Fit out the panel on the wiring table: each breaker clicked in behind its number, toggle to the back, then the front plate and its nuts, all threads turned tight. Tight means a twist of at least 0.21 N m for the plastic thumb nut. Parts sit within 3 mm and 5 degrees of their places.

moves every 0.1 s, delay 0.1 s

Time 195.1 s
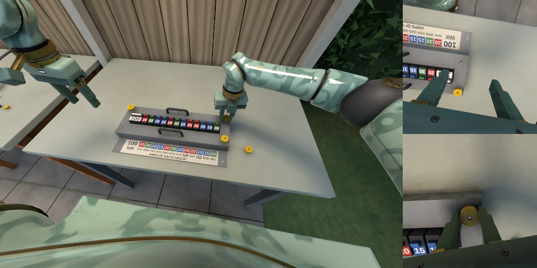C556 R524613344499600500600501505028e581547300 L411574329500600500402500521066e368531272 E509556

hold
hold
R500500500500524500500
R500500500500547500500
R500500500500555500500
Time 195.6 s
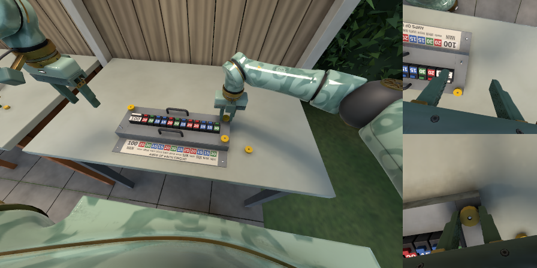C556 R524613344500600500598500481028e581548300 L411574329500600500402500521066e368531272 E509556

R500500500500555501500
R500500500500555501500e500515497
R500500500500555501500
R500500500500555501500
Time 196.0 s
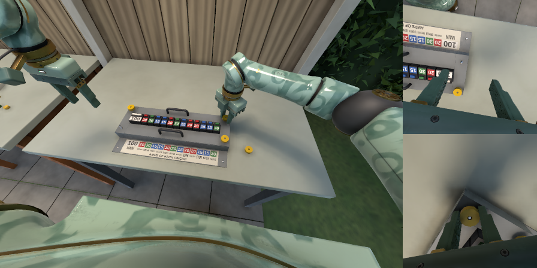C556 R524613344500600500551500414028e581552299 L411574329500600500402500521066e368531272 E509556

R500500499500551501500
R500500499500532501500
hold
hold
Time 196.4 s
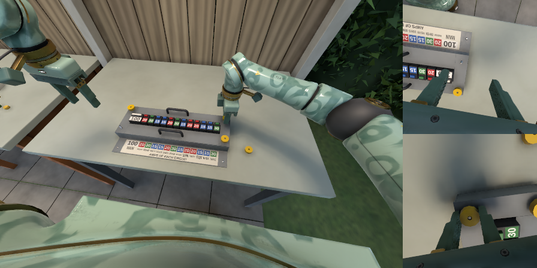C556 R524613344500600500495500400028e580557298 L411574329500600500402500521066e368531272 E509556

R500500499500500500500
R500500499500500500522
hold
hold
hold
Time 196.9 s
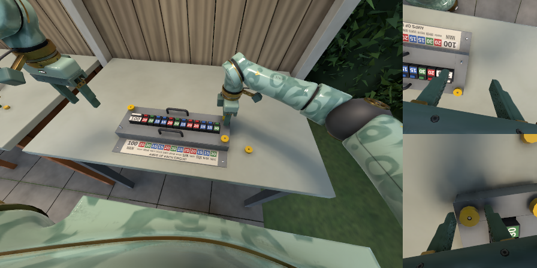C556 R524613344500600500494500400050e580557298 L411574329500600500402500521066e368531272 E509556

R500497500 L503500499
R501483499 L515502498
R503467498 L530504496500500500497
R511456494 L544506494
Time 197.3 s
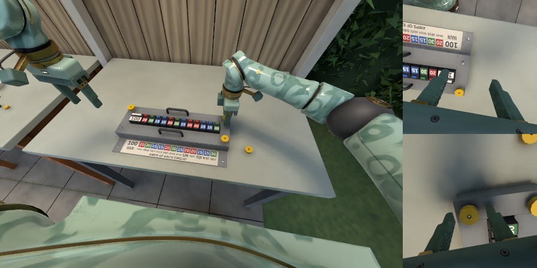C556 R525610344500600500494500400050e581555298 L414574329500600500402500521066e368530273 E509556

R522452488 L553509493
R536460481 L558509492
R547472475 L559509492
R553482471 L560509492
